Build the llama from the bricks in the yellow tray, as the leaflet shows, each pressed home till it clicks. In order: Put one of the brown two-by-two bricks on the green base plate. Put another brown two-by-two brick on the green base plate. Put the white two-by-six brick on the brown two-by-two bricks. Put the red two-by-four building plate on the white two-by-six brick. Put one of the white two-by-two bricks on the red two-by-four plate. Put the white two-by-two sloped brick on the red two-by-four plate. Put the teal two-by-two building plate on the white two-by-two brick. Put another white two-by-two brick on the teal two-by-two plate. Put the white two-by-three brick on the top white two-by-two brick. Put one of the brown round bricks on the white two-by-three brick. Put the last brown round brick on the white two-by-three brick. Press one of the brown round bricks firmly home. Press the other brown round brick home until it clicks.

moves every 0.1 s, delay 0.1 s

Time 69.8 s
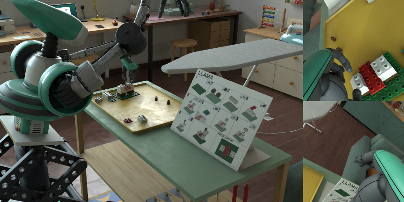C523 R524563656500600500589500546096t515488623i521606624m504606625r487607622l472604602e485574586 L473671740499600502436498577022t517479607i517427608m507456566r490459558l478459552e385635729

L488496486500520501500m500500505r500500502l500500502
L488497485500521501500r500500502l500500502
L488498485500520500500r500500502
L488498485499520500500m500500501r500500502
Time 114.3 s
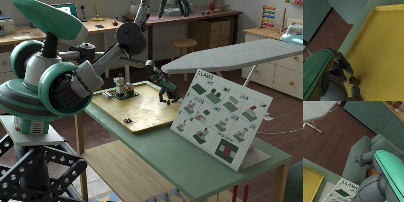C523 R524563656500600500589500546096t515488623i521606624m504606625r487607622l472604602e485574586 L527688705499600500400499501012t518472607i517434608m506457574r490460566l478461560e420622712

Lt500497500i501505500
Li500505500
Lt500498500i500505500
Lt500500498i500502498r500500499l500500499
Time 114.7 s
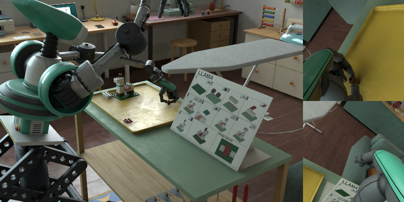C523 R524563656500600500589500546096t515488623i521606624m504606625r487607622l472604602e485574586 L527688704499600500400499501005t518468607i518440608m506457574r490460566l478461560e420622712

Lt501495496i502506495m500500497r500500497l501499498
Lt501490494i502510493l501500497
Lt501490495m500500497r500500497l501499497
Lt501489495i502512494m500500497r500500497
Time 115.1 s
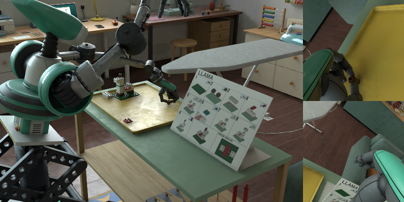C523 R524563656500600500589500546096t515488623i521606624m504606625r487607622l472604602e485574586 L527688704499600500400499501003t518467605i518441607m506457572r490460564l479461557e420622712

L500498500m500500497r500500497l500500498
L499494500m500500497r500500497l500500498
L497486501m500500497r500500497l500500498
L493479503500498500500
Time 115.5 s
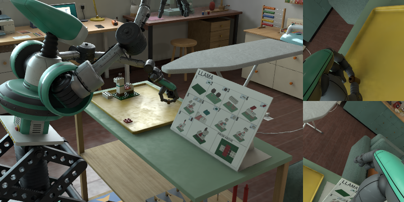C523 R524563656500600500589500546096t515488623i521606624m504606625r487607622l472604602e485574586 L527688704499600500400499501003t518467606i518441608m506456568r490460560l479460555e420622712

L480474508500493500500m500500497r500499497l500499498e480477518
L465473513500488500500
L455475518500485500500
L452478519500484500500m500499498r499499499l500499499
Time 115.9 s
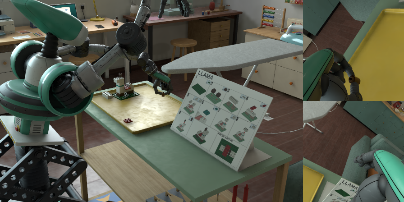C523 R524563656500600500589500546096t515488623i521606624m504606625r487607622l472604602e485574586 L517677708499600500401499489003t518467606i518441608m507456565r490459557l478459552e412614719

L450480519500485501500
L451480519500485501500e454485517
L451481519500485501500r500498499l500500499e456487513
L451481519500484501500e456489510
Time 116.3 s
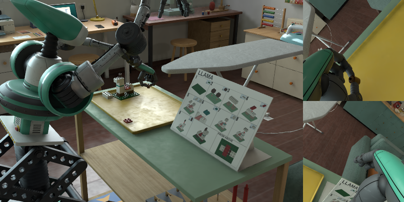C523 R524563656500600500589500546096t515488623i521606624m504606625r487607622l472604602e485574586 L500670716500600500404500471003t518467606i518441608m507455563r490458556l478458552e394607728

L450481519500484501500
L451481519500485501500
L453481518500486501500
L457484517500487501500
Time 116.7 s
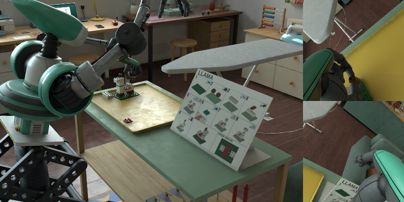C523 R524563656500600500589500546096t515488623i521606624m504606625r487607622l472604602e485574586 L478661725500600500414500449003t518467606i518441608m507455563r490457556l478458551e375605732

L466491513500489501500
L477498509500493501500
L489501504500496501500
L496500502
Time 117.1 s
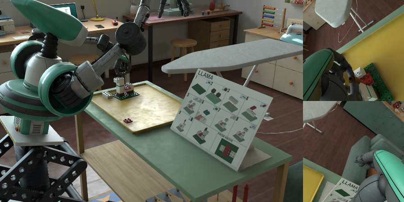C523 R524563656500600500589500546096t515488623i521606624m504606625r487607622l472604602e485574586 L466658730500600500422500438003t518467606i518441608m507455563r490457556l478458551e362606732

hold
hold
L497503503500500499500
L495506506500500498500
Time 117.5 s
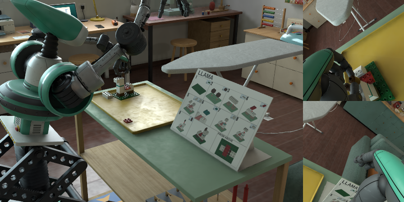C523 R524563656500600500589500546096t515488623i521606624m504606625r487607622l472604602e485574586 L465658730499600500422499437003t518467606i518441608m507455563r490457556l478458551e362607732

L496506506
L498503503
L499502501
L499502500
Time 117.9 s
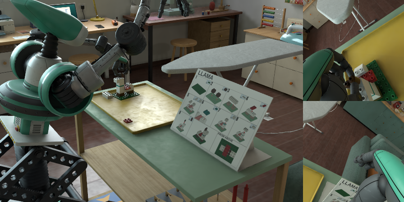C523 R524563656500600500589500546096t515488623i521606624m504606625r487607622l472604602e485574586 L464660732501600500422501437003t518467606i518441608m507455563r490457556l478458551e359608732

L500503500
L500504500
L500506500
L499508500e499499500
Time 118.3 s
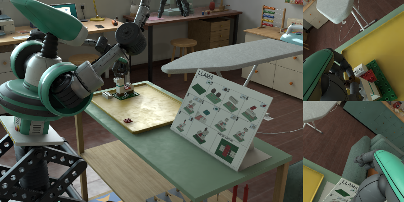C523 R524563656500600500589500546096t515488623i521606624m504606625r487607622l472604602e485574586 L464661732501600500422501437003t518466606i518441608m507455563r490457556l478458551e359608732

L499507500
Lt500490496i503513493
L500502500
L500499500
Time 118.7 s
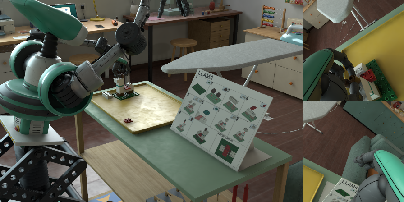C523 R524563656500600500589500546096t515488623i521606624m504606625r487607622l472604602e485574586 L464662732501600500422501437003t518466605i523441608m507455563r490457556l478458551e359608732

L500498500
hold
Lt504490495
hold
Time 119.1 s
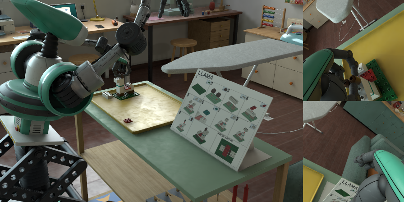C523 R524563656500600500589500546096t515488623i521606624m504606625r487607622l472604602e485574586 L464661732501600500422501437002t516466606i527443608m507455563r490457556l478458551e359608732

hold
hold
Lt503492497i494509494
Lt501497499i497503498
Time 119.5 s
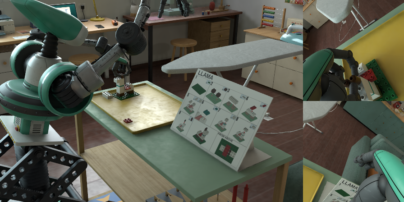C523 R524563656500600500589500546096t515488623i521606624m504606625r487607622l472604602e485574586 L464661732501600500422501437002t516466606i526443608m507455563r490457556l478458551e359608732

Lt500501500i502500500
Lt500502500i504500500
Lt500503500i503499499
Lt500503500i502498499
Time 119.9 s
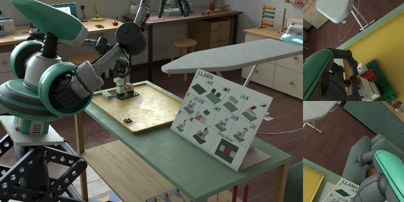C523 R524563656500600500589500546096t515488623i521606624m504606625r487607622l472604602e485574586 L464661732501600500422501437005t516468606i527441609m507455563r490457556l478458551e359608732

L500500499t500505501i499493500m500501503r500502502l501501502
Lt501503500i495493500m500501507r500501504l500501503
Li492495500m500502507r500502507l501502506
Li493499500m500500506l500500504
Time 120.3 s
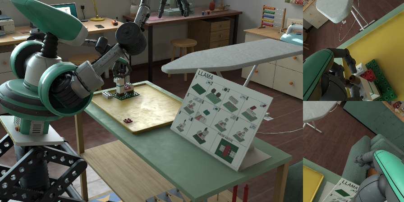C523 R524563656500600500589500546096t515488623i521606624m504606625r487607622l472604602e485574586 L464661732501600500422501437012t516472607i526435608m507457566r490458558l478459552e359608732

L500498500m500499504r500500504l500500502
L499489499i498500500m500499503r500500502l500500502
L497481497i498500500r500500502
L493484493m500500501
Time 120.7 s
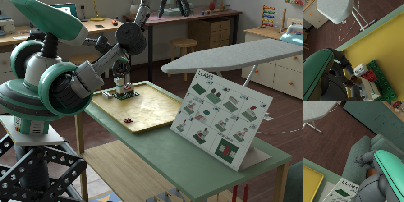C523 R524563656500600500589500546096t515488623i521606624m504606625r487607622l472604602e485574586 L464659732501600500422501437013t517472606i518433608m507456573r490459564l478460557e359607732

L490494490r500500502l501500501
L493500492r500501501
Ll501500501
hold
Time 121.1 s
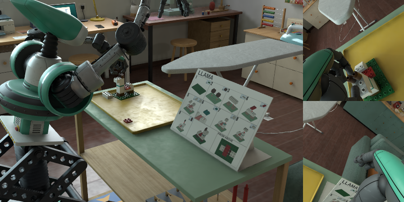C523 R524563656500600500589500546096t515488623i521606624m504606625r487607622l472604602e485574586 L461656729501600500422501437013t517472606i517433608m507456574r490460566l479460559e357607731

hold
L499503500
L499506500
L499508500
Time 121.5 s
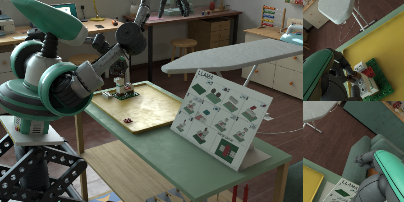C523 R524563656500600500589500546096t515488623i521606624m504606625r487607622l472604602e485574586 L461657729501600500422501437013t517472606i517433608m507456574r490460566l479460559e357608731

L500507500
L499507500
L499506500
L499500499
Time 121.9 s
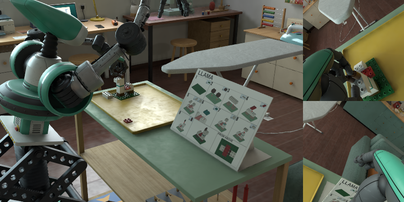C523 R524563656500600500589500546096t515488623i521606624m504606625r487607622l472604602e485574586 L461658729502600500422502437012t517472606i518434606m507456574r490460566l479460559e356608731

L498494500
L495494505
L491496510
L492502508
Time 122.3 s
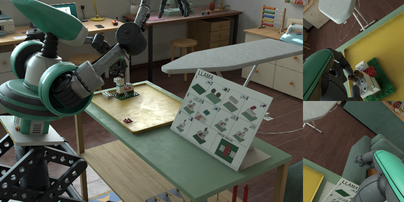C523 R524563656500600500589500546096t515488623i521606624m504606625r487607622l472604602e485574586 L460656730501600500422501437013t517472606i517433608m507456574r490460566l479460559e355608731

L496506504
L500509501
L500509500
hold
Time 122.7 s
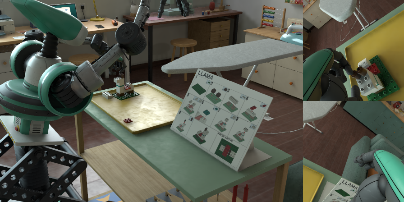C523 R524563656500600500589500546096t515488623i521606624m504606625r487607622l472604602e485574586 L458658732502600500422501437012t517472606i518435606m507456574r490460566l479460559e353609731

hold
L499500499499500501500
L499495499e500496500
L500494499i499499503e500496500
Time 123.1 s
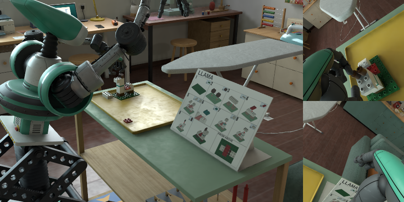C523 R524563656500600500589500546096t515488623i521606624m504606625r487607622l472604602e485574586 L458658732502600500422501437012t517472606i517434607m507456574r490460566l479460559e353610731

Le500496500
Li500500499
hold
L500498500t500502500i500499499
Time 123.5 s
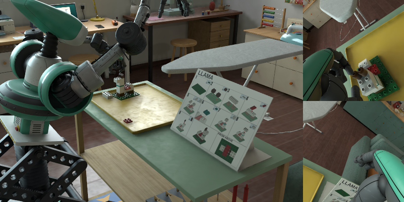C523 R524563656500600500589500546096t515488623i521606624m504606625r487607622l472604602e485574586 L458656732501600500422501437013t517472606i517433608m507456574r490460566l479460559e353608731

L500490500t499508502i499493500
L499479500t498511502i499490500
L498466500t498508500
L497457501t500504499
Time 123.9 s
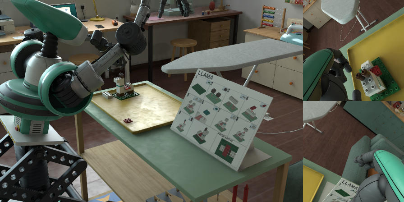C523 R524563656500600500589500546096t515488623i521606624m504606625r487607622l472604602e485574586 L458651732501600500422501437026t516481608i516425608m507456574r490460566l479460559e353608731

L493455504
L489458507
L487467508
L487476508
